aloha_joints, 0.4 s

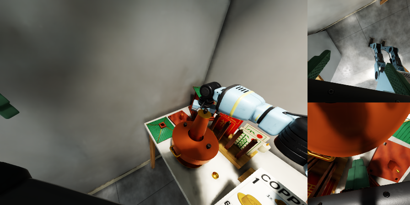R joints 100 19 -88 58 85 -86 -126, 616 -161 147, 0 1 -100, 26 97 1, 0. L joints 44 115 12 123 133 -108 37, 240 399 466, 1 0 -100, 0 -100 0, 110. Torso joints 476. Base. Camera 149 17 610, 77 16 -62, 20 -98 0
[0.764, 2.001, 0.211, 2.144, 2.314, -1.884, 0.638, 1.00, 1.747, 0.331, -1.544, 1.009, 1.485, -1.492, -2.203, 0.00, 0.476, 0.000, 0.000, 0.000]

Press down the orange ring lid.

[0.764, 2.001, 0.211, 2.144, 2.314, -1.884, 0.638, 1.00, 1.745, 0.343, -1.544, 1.039, 1.482, -1.493, -2.184, 0.00, 0.476, 0.000, 0.000, 0.000]
